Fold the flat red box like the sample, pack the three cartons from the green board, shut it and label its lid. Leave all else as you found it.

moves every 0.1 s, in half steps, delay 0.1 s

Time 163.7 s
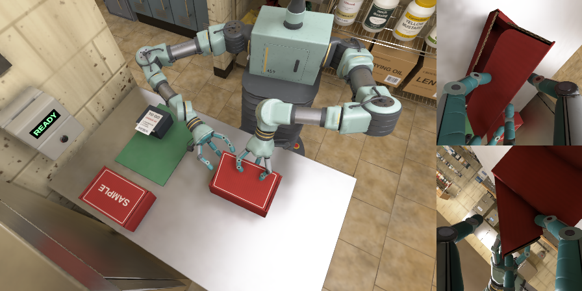C561 R488708350560527425572523566099t500442647i549529647m451528647e415678452 L517706337480590460557477421071t500543646i538478647m462479646e596641347

L511532518477500513500
L511528516482500509500i498501500
L510526514491500505500
Ri526511493 L509520510511498495500i498502500m502500501
L507514509529498486500m503499501
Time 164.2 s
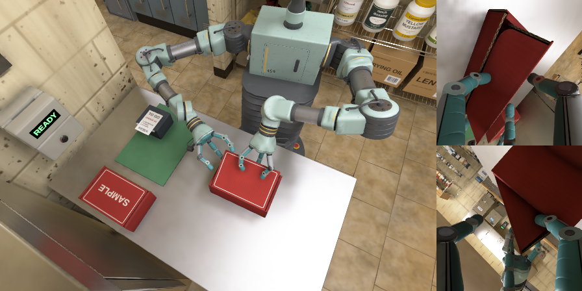C561 R488708350560527425572523566099t500442647i550529647m451528647e415678452 L518711340475582449558471424072t500543646i538477647m461479646e597644346

L506508507531500485500m503499500e498506499
L504504505522500490500t500496500i494503499m507502499e498498501
Lt500493499i492504498m510504498
Lt500495500i495502499m508502499
L505502505t500495499
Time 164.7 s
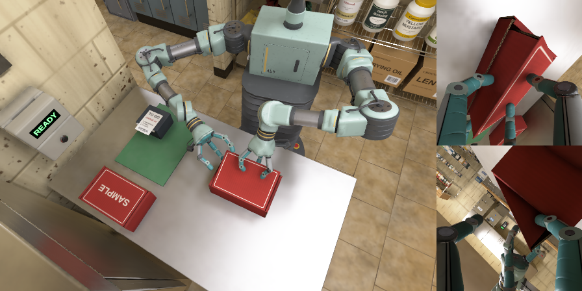C561 R488708350560527425572523566099t500442647i550529647m451528647e415678452 L519712341481590462557478421064t500541646i533481646m463481646e596644346

Lt500496500i499500500
R499512504 L505504505504500499500t500497500i501500500m504500500
R492504508 L505504505507500496500t500498500m503499500
R484498511e496448499 L506506507511500495500t500501500i503499500m501498500e496506499
R479490514i526510493e498422499 L506508507515500494500t500502500m500498500e497512497
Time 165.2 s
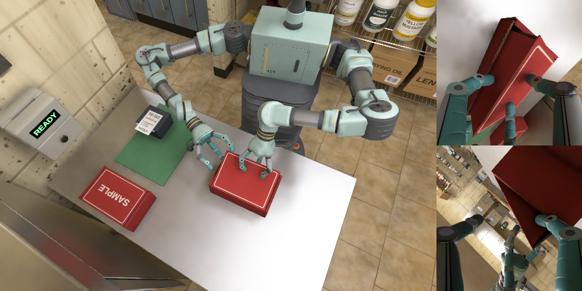C561 R488707351561527425572523566100t500442647i551530647m451528647e415677453 L519713341482591464556479420062t500539647i533481646m464481646e596644346

R474482518e497410505 L506512507517500493500
R470474525i521506494 L506514507516500491500
R467468530i517503495 L506516507516500491500t500497500i499501500m505501500
R466462534i511500497 L506518507516500491500
R468460536501500502500i504498499 L508522506516500491500
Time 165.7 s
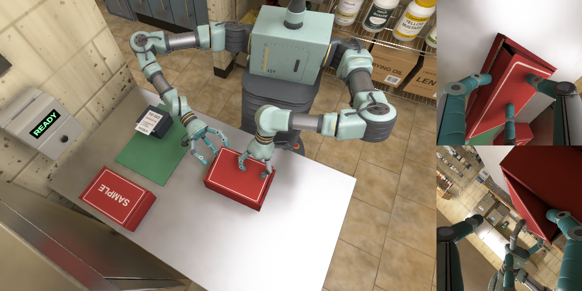C561 R482703354560526425572522566112t500442647i569537643m451528647e415662455 L519715343486595474555485418068t500540647i537478646m462479646e595645345

R476462532i491496503e503450534 L508520506512500492500i497502500
R483468528i482494504e501470535 L507520504509500495500t500499500
R487474527i482494504e501484533 L507520504507500496500
R490474525i487496502e499490534 L505520505505500496500
R490478525e498498532 L505522505505500496500
